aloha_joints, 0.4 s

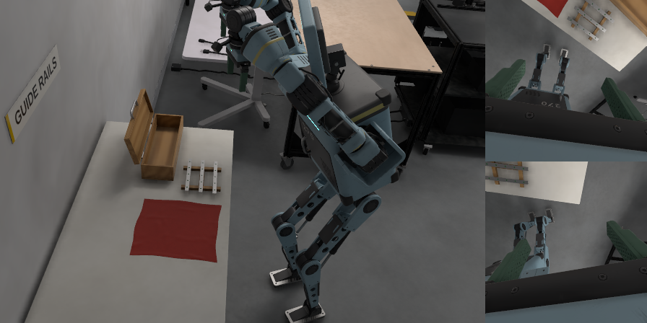R joints 23 124 34 99 -48 112 -152, 335 -407 496, 0 0 -100, 0 -100 0, 110. L joints 156 -7 -86 49 -55 115 -115, 428 -55 532, 0 0 -100, 0 -100 0, 110. Torso joints 437. Base. Camera 953 1246 1331, -32 -71 -63, -94 34 8
[2.717, -0.121, -1.499, 0.853, -0.954, 2.006, -1.999, 1.00, 0.402, 2.163, 0.594, 1.731, -0.835, 1.947, -2.648, 1.00, 0.437, 0.000, 0.000, 0.000]

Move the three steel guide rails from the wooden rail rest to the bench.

[2.717, -0.118, -1.499, 0.854, -0.955, 2.006, -2.000, 1.00, 0.400, 2.168, 0.596, 1.729, -0.833, 1.946, -2.648, 1.00, 0.437, 0.019, 0.024, -0.044]
